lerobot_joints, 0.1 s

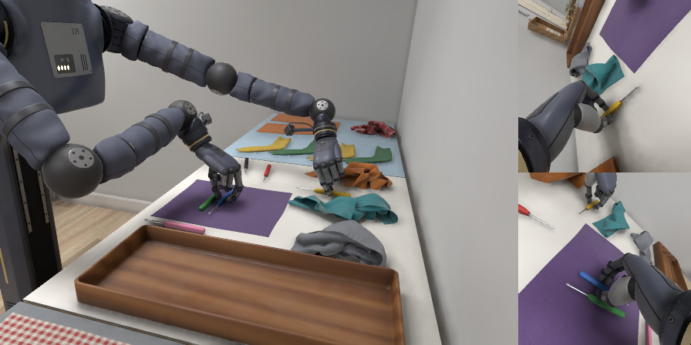R joints 45 5 -77 98 9 -95 78, 465 80 18, 0 0 -100, 100 -1 0, 16, tips 15 31 125, 24 62 125, 6 62 126, -10 40 62, -21 39 56. L joints 65 22 -61 30 103 -63 -107, 711 220 15, 34 -1 -94, 2 100 0, 1, tips 15 -36 124, 16 -59 125, 7 -44 67, -10 -41 60, -22 -41 54. Torso joints 657. Base. Camera 781 -744 401, -25 91 -34, 96 28 4
{"right_j1.pos": 45.0, "right_j2.pos": 5.3, "right_j3.pos": -76.9, "right_j4.pos": 97.9, "right_j5.pos": 8.9, "right_j6.pos": -94.9, "right_j7.pos": 77.7, "right_grip.pos": 17, "right_thumb_x.pos": 15.1, "right_thumb_y.pos": 31.2, "right_thumb_z.pos": 124.6, "right_index_x.pos": 23.8, "right_index_y.pos": 62.3, "right_index_z.pos": 125.0, "right_middle_x.pos": 6.3, "right_middle_y.pos": 62.3, "right_middle_z.pos": 125.5, "right_ring_x.pos": -10.0, "right_ring_y.pos": 39.7, "right_ring_z.pos": 61.7, "right_little_x.pos": -21.3, "right_little_y.pos": 38.6, "right_little_z.pos": 55.9, "left_j1.pos": 64.8, "left_j2.pos": 21.9, "left_j3.pos": -60.8, "left_j4.pos": 29.9, "left_j5.pos": 102.8, "left_j6.pos": -63.3, "left_j7.pos": -107.2, "left_grip.pos": 1, "left_thumb_x.pos": 15.1, "left_thumb_y.pos": -35.7, "left_thumb_z.pos": 124.3, "left_index_x.pos": 15.9, "left_index_y.pos": -58.7, "left_index_z.pos": 125.3, "left_middle_x.pos": 6.8, "left_middle_y.pos": -44.3, "left_middle_z.pos": 67.0, "left_ring_x.pos": -10.0, "left_ring_y.pos": -40.8, "left_ring_z.pos": 59.8, "left_little_x.pos": -21.7, "left_little_y.pos": -40.6, "left_little_z.pos": 54.0, "t1.pos": 656.8, "forward.pos": 0.0, "left.pos": 0.0, "turn_left.pos": 0.0}

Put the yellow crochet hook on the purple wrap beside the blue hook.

{"right_j1.pos": 45.8, "right_j2.pos": 5.1, "right_j3.pos": -75.8, "right_j4.pos": 99.1, "right_j5.pos": 9.7, "right_j6.pos": -96.7, "right_j7.pos": 77.0, "right_grip.pos": 18, "right_thumb_x.pos": 15.2, "right_thumb_y.pos": 31.0, "right_thumb_z.pos": 124.7, "right_index_x.pos": 23.8, "right_index_y.pos": 63.3, "right_index_z.pos": 126.0, "right_middle_x.pos": 6.3, "right_middle_y.pos": 63.1, "right_middle_z.pos": 125.5, "right_ring_x.pos": -10.0, "right_ring_y.pos": 39.7, "right_ring_z.pos": 63.7, "right_little_x.pos": -21.3, "right_little_y.pos": 38.6, "right_little_z.pos": 57.9, "left_j1.pos": 64.9, "left_j2.pos": 22.6, "left_j3.pos": -60.8, "left_j4.pos": 31.4, "left_j5.pos": 102.6, "left_j6.pos": -63.5, "left_j7.pos": -106.1, "left_grip.pos": 0, "left_thumb_x.pos": 15.8, "left_thumb_y.pos": -41.2, "left_thumb_z.pos": 122.6, "left_index_x.pos": 16.7, "left_index_y.pos": -53.3, "left_index_z.pos": 123.6, "left_middle_x.pos": 6.7, "left_middle_y.pos": -44.4, "left_middle_z.pos": 67.0, "left_ring_x.pos": -10.1, "left_ring_y.pos": -41.0, "left_ring_z.pos": 59.7, "left_little_x.pos": -21.1, "left_little_y.pos": -40.0, "left_little_z.pos": 53.6, "t1.pos": 656.9, "forward.pos": 0.0, "left.pos": 0.0, "turn_left.pos": 0.0}
